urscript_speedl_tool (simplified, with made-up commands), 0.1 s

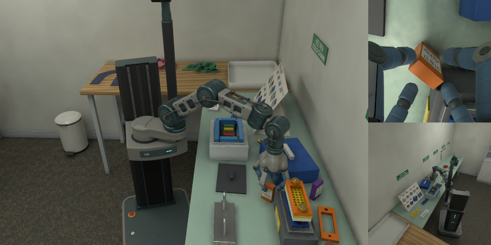R 300 852 918, 0 100 0, 74 0 -68, 55, tips 0 -37 158, 37 0 157, 0 37 157, -37 0 158. Base. Camera 1789, -3 52 86, 100 5 0

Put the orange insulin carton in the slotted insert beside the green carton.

speedl(in_tool([0.000, -0.002, 0.005, 0.00, 0.00, 0.00]), a=5)
rq_move(166)
set_thumb([0.000, 0.000, 0.000])
set_index([0.000, 0.000, 0.000])
set_middle([0.000, 0.000, 0.000])
set_ring([0.000, 0.000, 0.000])
set_base([0.000, 0.000, 0.00])
